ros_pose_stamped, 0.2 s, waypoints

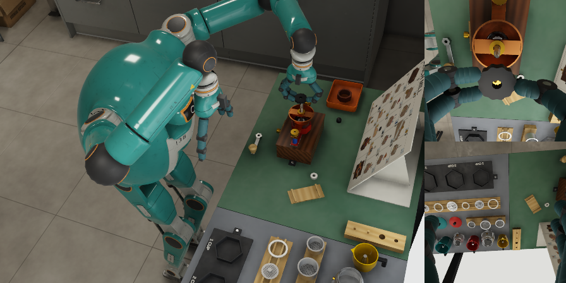R 375 -205 472, 1 0 -100, 0 100 0, 126, tips 0 -75 146, 12 74 147, -12 74 147. L 471 193 229, -3 -1 -100, 100 0 -3, 32, tips 0 28 130, 12 -22 131, -12 -21 131. Base. Camera 789 -893 1352, -35 56 -75, 91 40 -12
right_pose: {position: {x: 0.3749, y: -0.2054, z: 0.4716}, orientation: {x: 0.001, y: 1.000, z: 0.002, w: 0.003}}
right_gripper: {position: 0.1261}
right_thumb: {thumb_x: 0.0000, thumb_y: -0.0749, thumb_z: 0.1456}
right_index: {index_x: 0.0115, index_y: 0.0736, index_z: 0.1467}
right_middle: {middle_x: -0.0115, middle_y: 0.0736, middle_z: 0.1467}
left_pose: {position: {x: 0.4711, y: 0.1933, z: 0.2285}, orientation: {x: -0.706, y: -0.708, z: 0.014, w: 0.006}}
left_gripper: {position: 0.0323}
left_thumb: {thumb_x: 0.0000, thumb_y: 0.0279, thumb_z: 0.1297}
left_index: {index_x: 0.0115, index_y: -0.0220, index_z: 0.1308}
left_middle: {middle_x: -0.0115, middle_y: -0.0209, middle_z: 0.1311}
base: {forward: 0.0000, left: 0.0000, turn_left: 0.000}

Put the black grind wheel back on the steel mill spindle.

right_pose: {position: {x: 0.3747, y: -0.2056, z: 0.4719}, orientation: {x: 0.001, y: 1.000, z: 0.002, w: 0.003}}
left_pose: {position: {x: 0.4735, y: 0.1967, z: 0.2256}, orientation: {x: -0.706, y: -0.708, z: 0.011, w: 0.008}}
left_gripper: {position: 0.0171}
left_thumb: {thumb_x: 0.0000, thumb_y: 0.0220, thumb_z: 0.1278}
left_index: {index_x: 0.0115, index_y: -0.0171, index_z: 0.1293}
left_middle: {middle_x: -0.0115, middle_y: -0.0161, middle_z: 0.1295}
base: {forward: 0.0001, left: 0.0000, turn_left: 0.000}
